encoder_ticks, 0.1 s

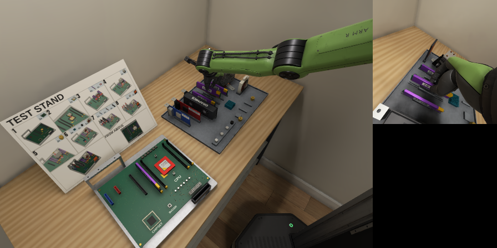R joints 26 37 38 -76 110, 404 -616 76, 12 -1 -99, -62 -78 -7, 2, tips 15 38 124, 25 54 125, 6 55 125, -10 43 56. Torso joints 889. Base. Camera 506 128 730, 0 -63 -78, -100 1 0
2342,2474,2480,1184,3303,2,15,38,124,25,54,125,6,55,125,-10,43,56,889,0,0,2048

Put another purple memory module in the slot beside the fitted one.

2316,2490,2577,1095,3306,0,18,60,115,21,43,121,5,45,120,-10,43,56,889,0,0,2048
